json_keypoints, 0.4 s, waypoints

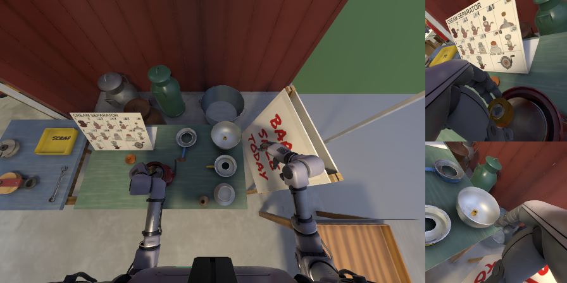R 400 -280 285, 0 0 -100, 87 50 0, 96, tips 15 -12 123, 26 105 124, 5 106 125, -16 106 122, -40 102 103. L 339 348 210, 0 -1 -100, -68 -74 1, 47, tips 15 -16 124, 23 -78 125, 5 -77 125, -11 -40 66, -27 -38 59. Base. Head 0 69. Camera 216 0 987, 36 0 -93, 0 -100 0
{"right": {"points": [400.1, -279.6, 404.6, 349.8, -308.9, 284.7, 450.3, -250.8, 284.6], "thumb": [15.0, -12.1, 123.0], "index": [25.9, 105.5, 124.4], "middle": [5.0, 106.4, 125.3], "ring": [-16.1, 106.2, 121.7], "little": [-39.7, 102.1, 103.2]}, "left": {"points": [338.7, 349.9, 330.0, 316.4, 323.8, 210.3, 361.8, 373.0, 209.8], "thumb": [14.6, -15.6, 124.5], "index": [23.3, -77.9, 125.2], "middle": [5.0, -77.1, 124.9], "ring": [-11.3, -40.3, 66.1], "little": [-27.1, -38.0, 59.1]}, "base": [0.0, 0.0, 0.000], "head": [0.000, 1.200]}

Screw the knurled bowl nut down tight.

{"right": {"points": [400.4, -279.6, 404.6, 350.1, -308.7, 284.7, 450.5, -250.7, 284.6], "thumb": [15.0, -12.0, 123.1], "index": [25.9, 105.4, 124.4], "middle": [5.0, 106.3, 125.3], "ring": [-16.1, 106.2, 121.8]}, "left": {"points": [340.2, 348.1, 330.6, 344.0, 316.7, 210.6, 335.4, 379.5, 210.6], "thumb": [14.6, -19.1, 124.5], "index": [23.3, -74.9, 125.2], "middle": [5.0, -74.6, 124.9], "ring": [-11.5, -40.4, 65.9], "little": [-27.3, -38.0, 58.5]}, "head": [-0.002, 1.200]}
